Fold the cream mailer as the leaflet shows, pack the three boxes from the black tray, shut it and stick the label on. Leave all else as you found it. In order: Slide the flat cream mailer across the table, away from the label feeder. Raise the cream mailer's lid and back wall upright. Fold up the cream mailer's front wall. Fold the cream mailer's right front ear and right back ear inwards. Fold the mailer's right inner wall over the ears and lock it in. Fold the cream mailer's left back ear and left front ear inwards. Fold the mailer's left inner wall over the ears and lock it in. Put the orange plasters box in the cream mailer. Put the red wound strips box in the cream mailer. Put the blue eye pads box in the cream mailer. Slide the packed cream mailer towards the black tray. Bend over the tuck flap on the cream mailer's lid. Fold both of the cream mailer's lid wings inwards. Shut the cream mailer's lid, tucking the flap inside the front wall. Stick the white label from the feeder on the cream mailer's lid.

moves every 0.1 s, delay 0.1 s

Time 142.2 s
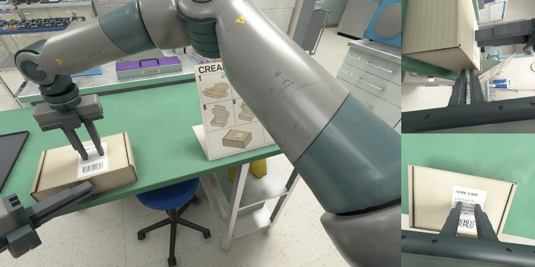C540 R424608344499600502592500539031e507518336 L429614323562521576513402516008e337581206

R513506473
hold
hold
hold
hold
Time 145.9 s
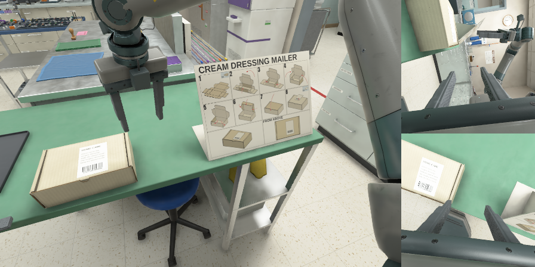C540 R463581349491599514584500555080e553496337 L399599297593500536500400500060e337568193

done
